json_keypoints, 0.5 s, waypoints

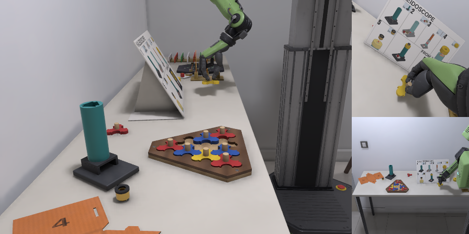R 169 -474 75, 3 -3 -100, 8 -100 3, 6, tips 15 36 124, 24 58 125, 7 56 125, -10 41 58. Base. Camera 1328 -486 344, -93 -10 -35, -9 99 -4
{"arm": {"points": [165.8, -470.2, 195.0, 167.8, -461.0, 74.7, 169.9, -486.8, 75.5], "thumb": [15.3, 36.0, 123.7], "index": [23.9, 58.1, 125.2], "middle": [6.6, 55.7, 124.8], "ring": [-9.8, 40.9, 57.5]}, "base": [0.0, 0.0, 0.000]}

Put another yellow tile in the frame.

{"arm": {"points": [167.7, -464.4, 201.9, 169.0, -458.3, 81.6, 171.0, -478.2, 82.3], "thumb": [16.1, 42.6, 121.8], "index": [22.8, 54.9, 123.7], "middle": [6.5, 53.6, 123.6], "ring": [-9.8, 41.0, 57.2]}}
